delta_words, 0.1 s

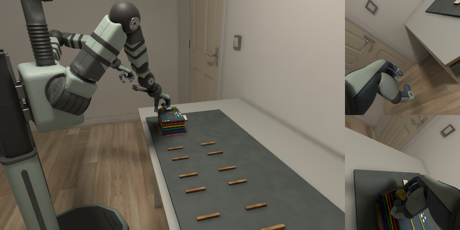R -57 390 972, 0 100 1, 67 0 74, 18, tips 14 18 90, 14 60 91, 5 36 62, -8 34 56. L -281 333 1307, 1 100 0, -89 0 -46, 15, tips 14 -20 91, 14 -59 92, 5 -36 62, -8 -34 55. Base. Camera 469, -1 39 92, 100 2 0

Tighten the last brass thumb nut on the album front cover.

R away 1 ccw 10 close 5t500504500i500496500m499500500r500500500 L right 0t500500500m500500500r500500499 B500500500
